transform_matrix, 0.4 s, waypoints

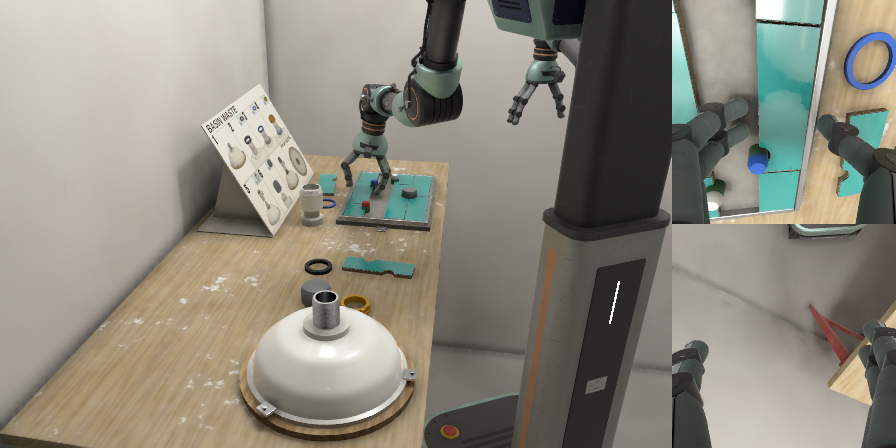R 433 -238 203, 0 0 -100, 0 100 0, 126, tips 0 -75 146, 12 74 147, -12 74 147. L 503 227 44, 8 12 -99, 48 86 15, 58, tips 0 37 145, 12 -38 147, -12 -38 146. Base. Camera -888 765 643, 86 -28 -43, -32 -95 -1
right matrix: -1.000 0.000 -0.002 0.433 0.000 1.000 -0.001 -0.238 0.002 -0.001 -1.000 0.203; gripper: 0.126; thumb: 0.000 -0.075 0.146; index: 0.012 0.074 0.147; middle: -0.012 0.074 0.147
left matrix: -0.871 0.485 0.082 0.503 0.492 0.862 0.124 0.227 -0.010 0.148 -0.989 0.044; gripper: 0.058; thumb: 0.000 0.037 0.145; index: 0.012 -0.038 0.147; middle: -0.012 -0.038 0.146
base: 0.000 0.000 0.000

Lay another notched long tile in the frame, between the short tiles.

right matrix: -1.000 0.000 -0.002 0.433 0.000 1.000 -0.002 -0.238 0.002 -0.002 -1.000 0.203
left matrix: -0.871 0.485 0.081 0.502 0.492 0.862 0.124 0.226 -0.010 0.148 -0.989 0.068; gripper: 0.057; thumb: 0.000 0.038 0.146; index: 0.012 -0.036 0.147; middle: -0.012 -0.037 0.146
